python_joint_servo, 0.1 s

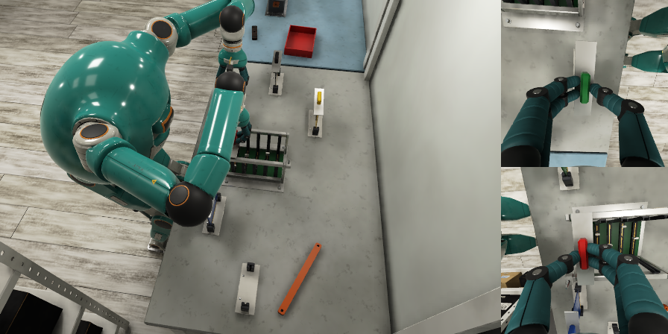R joints 121 59 -63 120 109 -89 89, 397 -47 140, -3 17 -99, 100 2 -2, 6, tips 0 -13 144, 12 10 146, -12 10 146. L joints 95 74 -32 137 -69 100 -89, 350 157 133, 1 -17 -99, -100 -3 0, 13, tips 0 16 145, 12 -14 147, -12 -14 147. Torso joints 350. Base. Camera 552 -678 921, -9 56 -83, 99 17 0
right.servo_j([2.110, 1.037, -1.094, 2.096, 1.895, -1.552, 1.555])
right.gripper.move(0.006)
right.move_thumb(0.000, -0.013, 0.144)
right.move_index(0.012, 0.010, 0.146)
right.move_middle(-0.012, 0.010, 0.146)
left.servo_j([1.659, 1.285, -0.557, 2.384, -1.204, 1.749, -1.560])
left.gripper.move(0.013)
left.move_thumb(0.000, 0.016, 0.145)
left.move_index(0.012, -0.014, 0.147)
left.move_middle(-0.012, -0.014, 0.147)
torso.move(0.350)
base.move(0.000, 0.000, 0.000)

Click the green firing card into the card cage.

right.servo_j([2.107, 1.044, -1.131, 2.110, 1.876, -1.517, 1.551])
right.gripper.move(0.000)
right.move_thumb(0.000, 0.018, 0.126)
right.move_index(0.012, -0.015, 0.132)
right.move_middle(-0.012, -0.014, 0.133)
left.servo_j([1.665, 1.284, -0.557, 2.381, -1.201, 1.751, -1.560])
left.gripper.move(0.005)
left.move_thumb(0.000, 0.012, 0.145)
left.move_index(0.012, -0.009, 0.147)
left.move_middle(-0.012, -0.009, 0.147)
torso.move(0.349)
